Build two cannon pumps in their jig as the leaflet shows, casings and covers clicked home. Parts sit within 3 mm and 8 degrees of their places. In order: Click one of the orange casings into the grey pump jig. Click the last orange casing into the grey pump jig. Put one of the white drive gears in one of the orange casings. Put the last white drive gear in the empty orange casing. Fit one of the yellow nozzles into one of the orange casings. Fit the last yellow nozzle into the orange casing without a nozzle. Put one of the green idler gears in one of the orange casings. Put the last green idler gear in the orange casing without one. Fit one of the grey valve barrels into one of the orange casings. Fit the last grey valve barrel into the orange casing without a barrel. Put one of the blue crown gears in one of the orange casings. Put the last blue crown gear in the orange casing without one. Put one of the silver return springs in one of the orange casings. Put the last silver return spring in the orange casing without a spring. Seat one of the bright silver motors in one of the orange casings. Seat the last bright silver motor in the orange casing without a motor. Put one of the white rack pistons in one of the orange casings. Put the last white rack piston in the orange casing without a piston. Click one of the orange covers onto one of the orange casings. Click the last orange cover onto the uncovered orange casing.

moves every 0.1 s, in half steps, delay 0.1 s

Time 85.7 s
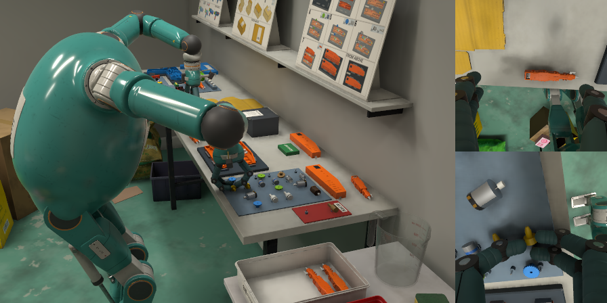C523 R499666563509599504401510490006t500486631i512513631m488505631e495590487 L466639681500600500530500405126t500575645i512426647m488426647e410568729

hold
Rt500504498i500495498m500498499
hold
R500496500
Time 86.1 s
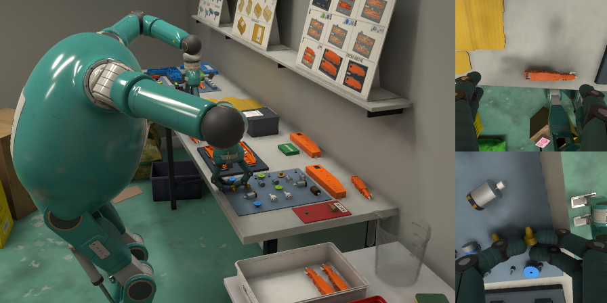C523 R499666563509599504401510490005t500486630i512513631m488504630e495590487 L466639681500600500530500405126t500575645i512426647m488426647e410568729

R500490500
R500480504
R498468508
R494466530502500502500
